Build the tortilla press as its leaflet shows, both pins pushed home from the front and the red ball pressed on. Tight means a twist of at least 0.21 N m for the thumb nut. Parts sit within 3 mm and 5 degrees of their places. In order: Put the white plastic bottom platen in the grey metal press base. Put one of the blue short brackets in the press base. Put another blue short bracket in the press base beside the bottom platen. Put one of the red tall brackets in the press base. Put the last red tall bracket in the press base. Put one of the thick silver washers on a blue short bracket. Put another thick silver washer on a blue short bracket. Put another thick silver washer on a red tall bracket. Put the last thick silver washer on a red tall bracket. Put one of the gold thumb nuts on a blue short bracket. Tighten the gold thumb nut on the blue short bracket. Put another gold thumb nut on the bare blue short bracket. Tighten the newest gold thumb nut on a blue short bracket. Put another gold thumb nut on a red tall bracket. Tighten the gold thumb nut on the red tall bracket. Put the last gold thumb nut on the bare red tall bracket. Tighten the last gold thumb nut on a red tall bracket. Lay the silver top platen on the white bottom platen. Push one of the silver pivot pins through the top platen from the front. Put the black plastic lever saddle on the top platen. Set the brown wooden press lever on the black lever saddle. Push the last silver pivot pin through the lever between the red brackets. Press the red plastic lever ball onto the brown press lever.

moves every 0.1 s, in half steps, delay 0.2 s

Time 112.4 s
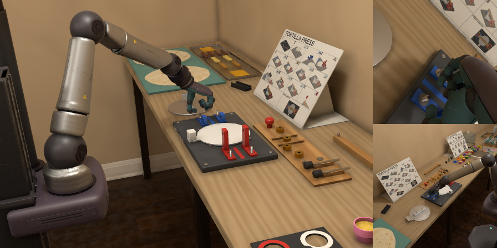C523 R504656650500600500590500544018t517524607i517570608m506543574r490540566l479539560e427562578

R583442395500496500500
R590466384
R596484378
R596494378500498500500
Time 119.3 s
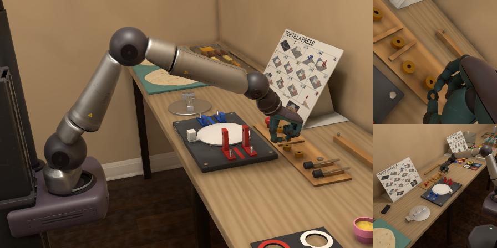C523 R562655569501600500588500548006t518531607i518561609m506544565r490542557l478541552e461569539

R412508527501504502500
R441520518501502502500
R468530509
R488528502
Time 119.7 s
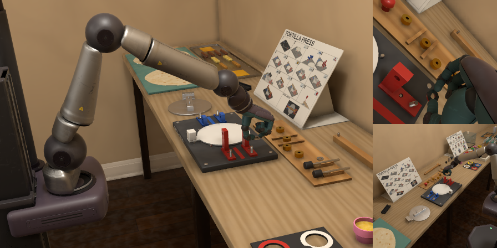C523 R544655575500600500590500545006t518531607i518561609m506544565r490542557l478541552e447560542

R497518499
hold
hold
hold
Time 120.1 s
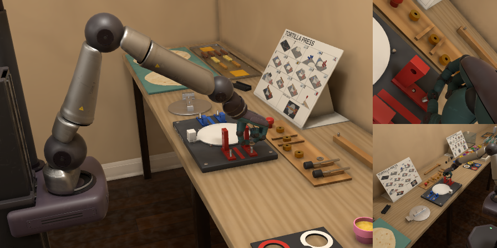C523 R542660576500600500590500544006t518531607i518561609m506544565r490542557l478541552e446560542

R499500498
R501504497
R501508497
R501512497
R499512498t499502499i501494497
R496512498
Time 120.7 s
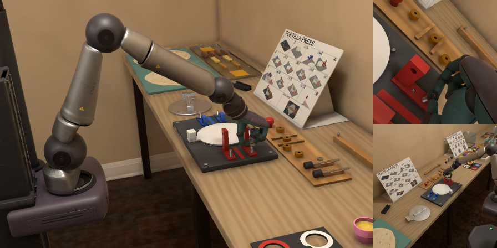C523 R542661575500600500590500544006t518531607i518561609m506544565r490542557l478541552e447560542

R497512499
R499512498
R499512498
R499512498
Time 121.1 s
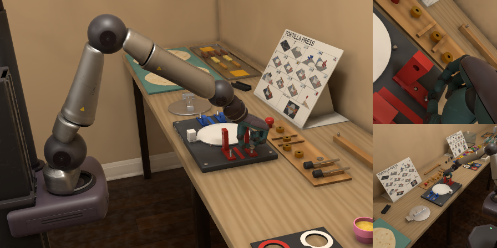C523 R542663575500600500590500544006t517531607i518560608m506544565r490542557l478541552e448561542

R497512499
R497512499
R497512499
R499512498
